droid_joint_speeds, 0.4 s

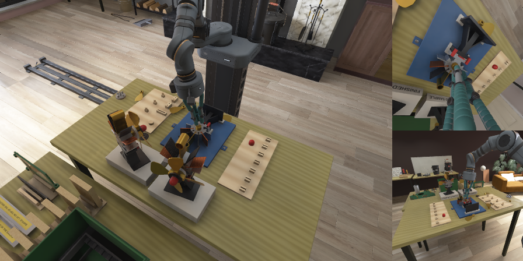R joints 16 -40 42 74 -7 74 99, 599 197 98, -5 21 -98, -97 20 10, 12. Torso joints 710. Base. Camera 1177 529 745, -59 -35 -73, -52 85 1

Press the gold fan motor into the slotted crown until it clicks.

[-0.25, 0.01, 0.02, -0.03, -0.55, 0.08, 0.45, 0.90, 0.000, 0.000, 0.000, 0.000]
